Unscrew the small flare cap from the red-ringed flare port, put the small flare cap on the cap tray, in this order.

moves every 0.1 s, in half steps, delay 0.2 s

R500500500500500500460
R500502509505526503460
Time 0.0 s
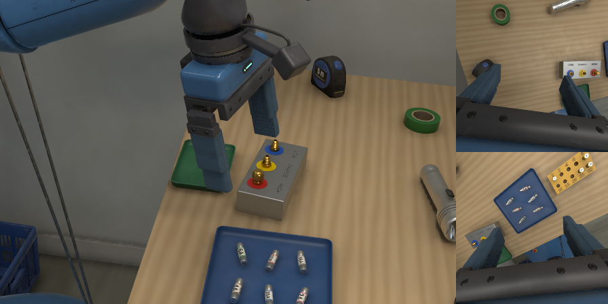C532 R509606429523597505450517415094e423575448 L545600549531592475452493413094e452574560

R502504522515566506460
R507508535520590508500
R509512543520596510460
R509512548520598510462
R510512550518598509500
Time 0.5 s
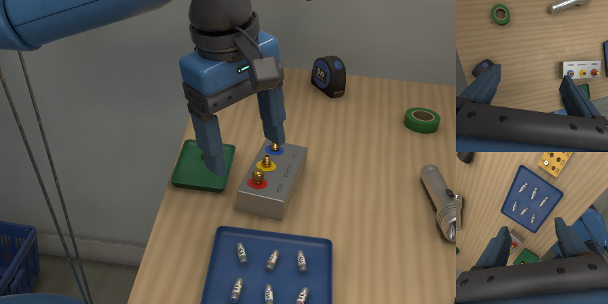C532 R511608436520598505410520461055e424574449 L545600549531592475452493413094e452574560

R510512550516598508500
R510512550517600507500
R510512550517600507500
R508512549516600508500
R508512549514600507500
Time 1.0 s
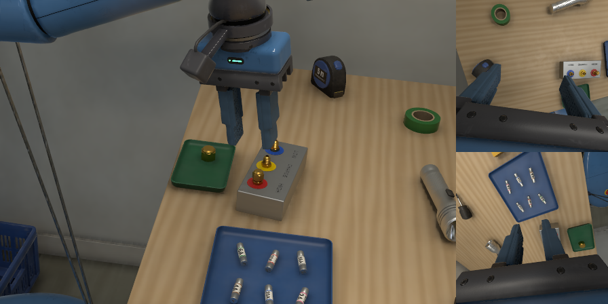C532 R513612450516599503416512553032e427574452 L545600549531592475452493413094e452574560

R508514549514598507500
R510514550514598507500
R510516550512600506500
R508518549510600507500
R507520547510600507500
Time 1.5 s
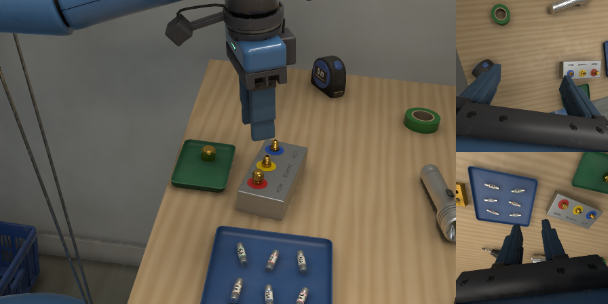C532 R516616464511599502495498600032e431573456 L545600549531592475452493413094e452574560

R508522545511600506500
R508526545509600505500
R507528542506600505500
R506532539506600505500
R507536535506600505500
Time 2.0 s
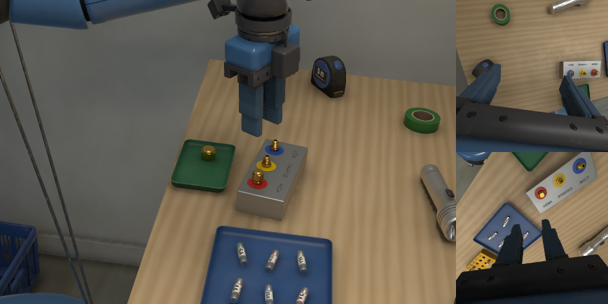C532 R518623476507600501579494561032e436571460 L545600549531592475452493413094e452574560

R505540530506600505500
R502542522504600505500
R502540514503600504500
R500536509500600504500
R500528504500600504500
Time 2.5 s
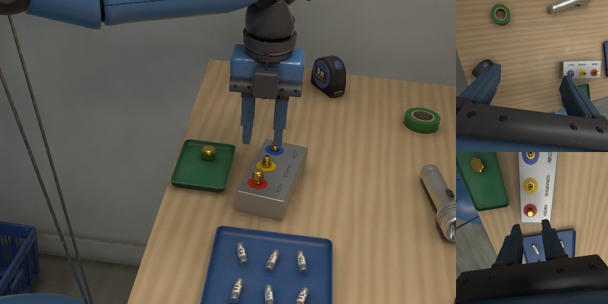C532 R519634483502600501596498471032e440569463 L545600549531592475452493413094e452574560

R499516502501574503500
R498506499500534500500
R500500500500508500500
hold
hold
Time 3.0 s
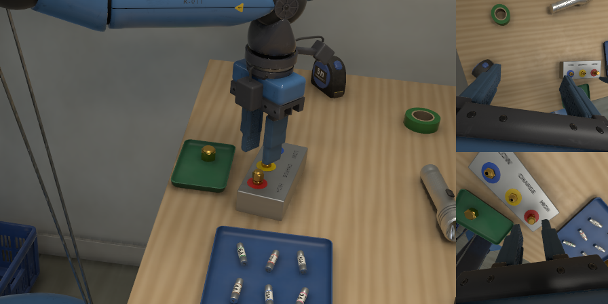C532 R519638484500600500567500426032e442568464 L545600549531592475452493413094e452574560

R500510500
R499526502
R499534502
R500532500
R498528499
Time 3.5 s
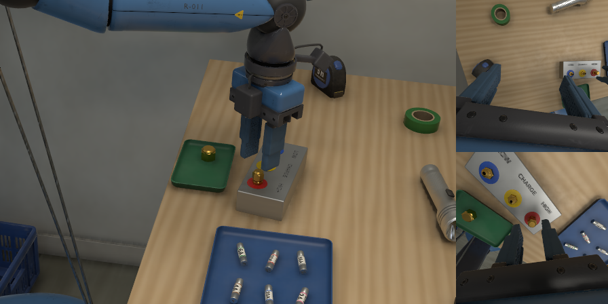C532 R519643484499600500567500426032e443567464 L545600549531592475452493413094e452574560

R498520499
R498512499
R500504500
hold
hold
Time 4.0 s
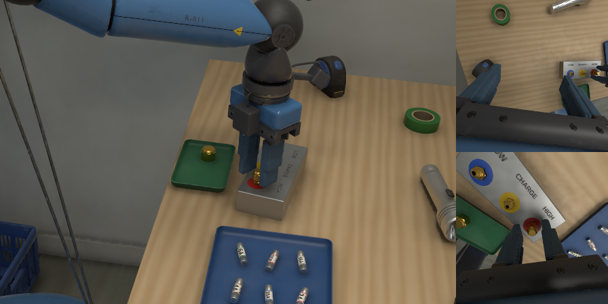C532 R519648484500600500567500426032e445566464 L545600549531592475452493413094e452574560

R500500500500500500468
hold
hold
R500498500
hold
hold
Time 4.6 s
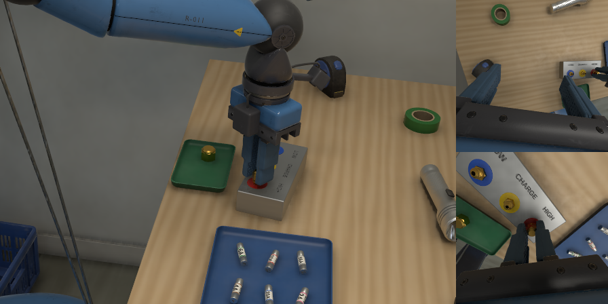C532 R519648484500600500567500426014e445566464 L545600549531592475452493413094e452574560

R500498500500492500500
R500498500500462500500
R500498500500430500500
R500498500500408500500
R500498500500396500500
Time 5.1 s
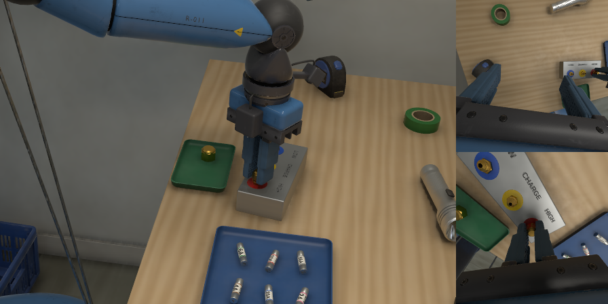C532 R519648484500600500585500448014e445566464 L545600549531592475452493413094e452574560

R499498502500390500500
R499498502500390500500
R499498502502392501500
R497496501502392501500
R497496501502390501500
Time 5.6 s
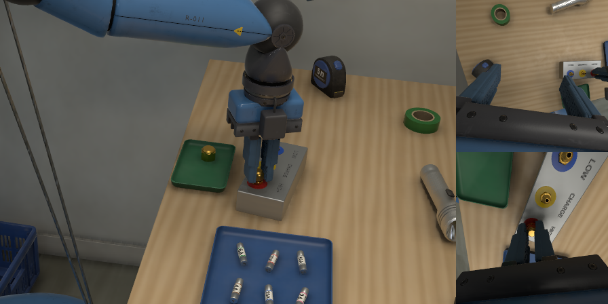C532 R519648484500600500589500545014e445566465 L545600549531592475452493413094e452574560

R497496501500390500500
R497496501500392500500
R497496501502392501500
R497496501502390501500
R498496499500390500500
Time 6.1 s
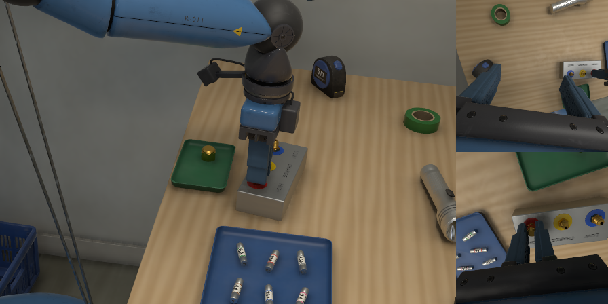C532 R519648484500600500506500600014e444567464 L545600549531592475452493413094e452574560

R498496499500390500500
R498496499500392500500
R498496499500392500500
R498496499500392500500
R498496499500390500500
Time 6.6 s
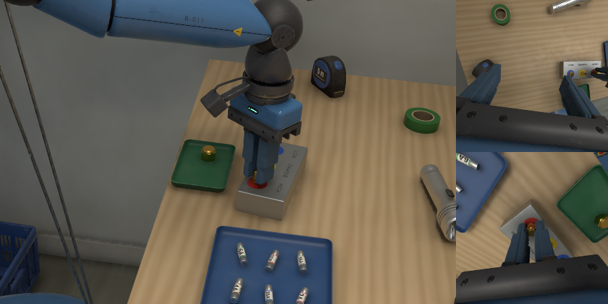C532 R519648484500600500417500555014e444567464 L545600549531592475452493413094e452574560

R498496499500390500500
R498496499500392500500
R498496499500392500500
R498494499500390500500
R498494499500390500500
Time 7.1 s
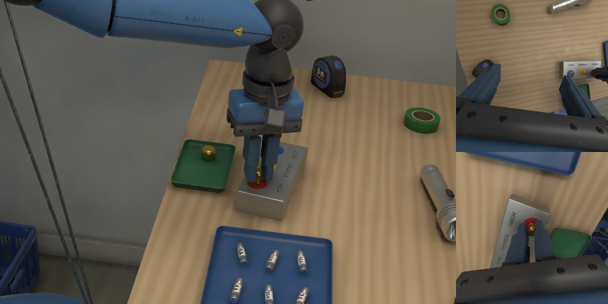C532 R519648484500600500410500456014e445567464 L545600549531592475452493413094e452574560

R500494500500390500500
R500494500500394500500
R500494500501404498500
R500494500501422498500
R500494500500456500500
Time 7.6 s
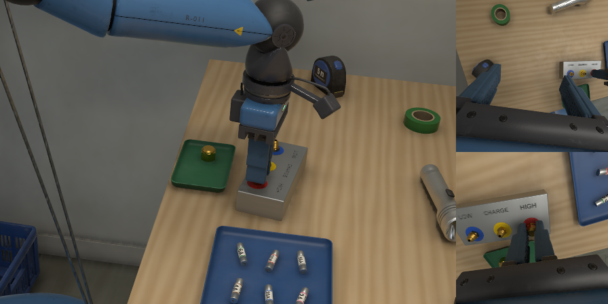C532 R519648484500600500489500401014e444567464 L545600549531592475452493413094e452574560

hold
hold
R500494500500500500511
hold
hold
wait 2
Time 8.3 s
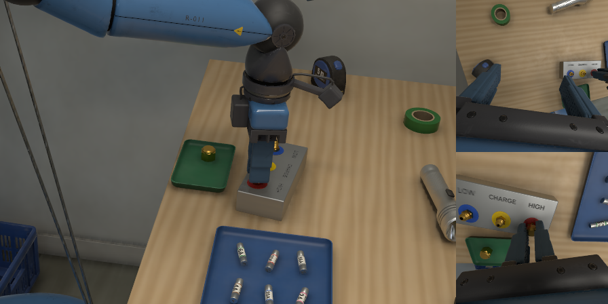C532 R519648484500600500509500400014e445566464 L545600549531592475452493413094e452574560

hold
hold
R498502499500522500500
R498502499500558500500
R500500500500584500500
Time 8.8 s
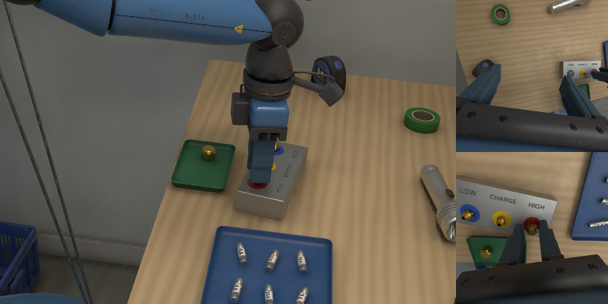C532 R519647484500600500507500400025e444567464 L545600549531592475452493413094e452574560

R500498500500600500500
R500498500500608500500
R498500499500608500500
R498500499500608500500
R500500500500610500500
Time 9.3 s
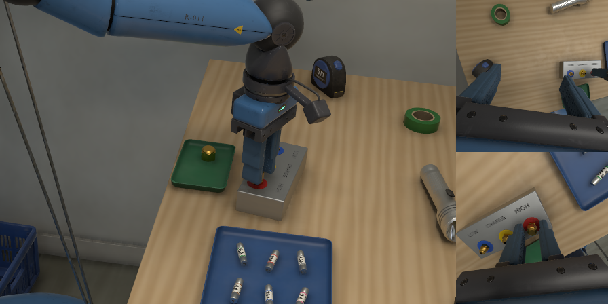C532 R519647484500600500428500431025e444567464 L545600549531592475452493413094e452574560

R500500500500610500500
R499500502499608502500
R499500502499608502500
R500500500500610500500
R500500500500610500500
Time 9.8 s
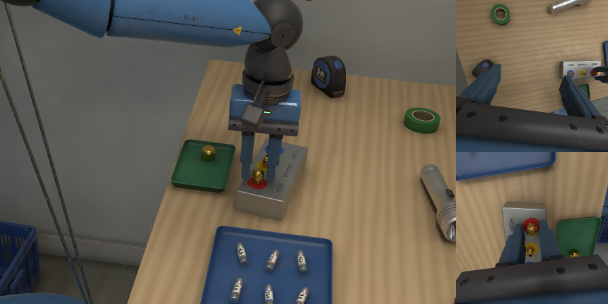C532 R519647484500600500404500527025e445566464 L545600549531592475452493413094e452574560

R500500500500608500500
R500498500500608500500
R498500499500610500500
R498500499500610500500
R500500500500608500500
